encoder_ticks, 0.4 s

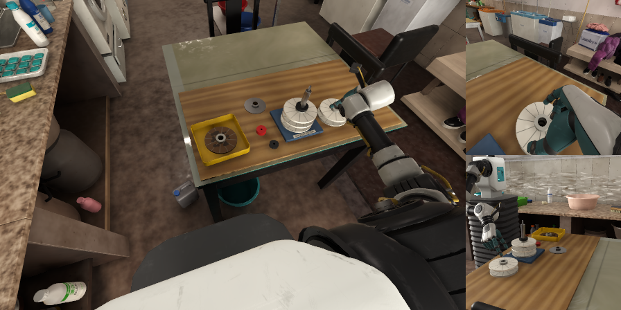R joints 7 50 79 23 -49 82, 497 -622 107, 47 17 -86, 34 -94 0, 52, tips 15 1 124, 15 92 126, 6 43 74, -10 41 66, -21 40 59. Torso joints 365. Base. Camera 69 -28 670, 48 -16 -86, -31 -95 0
2131,2620,2949,2311,1487,2986,52,15,1,124,15,92,126,6,43,74,-10,41,66,-21,40,59,365,0,0,2048

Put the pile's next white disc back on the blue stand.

2175,2587,2864,2303,1530,2932,52,15,1,124,15,92,126,6,44,73,-10,41,66,-21,39,60,365,0,0,2048
